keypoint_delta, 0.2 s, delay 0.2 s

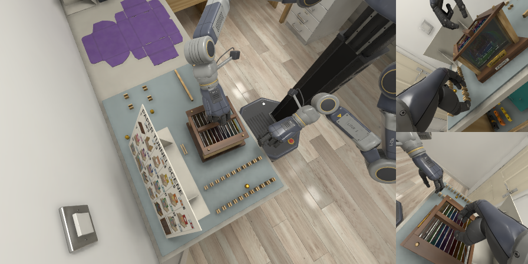R 67 605 276, 2 100 -1, 43 -2 -90, 28, tips 15 26 125, 24 68 126, 7 68 125, -10 40 66, -21 39 60. L 268 719 211, -20 94 -28, 89 29 34, 36, tips 15 -21 124, 24 -72 126, 6 -72 125, -10 -40 66, -21 -39 60. Base. Camera 813, -1 94 33, 100 1 0

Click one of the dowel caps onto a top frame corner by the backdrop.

R501500499498500504502500496t500500500i500501500m500501500r500500500l501500499 L479513388532502539533526555t500498500i500503500m500503500r500500500l500500500 B500500500
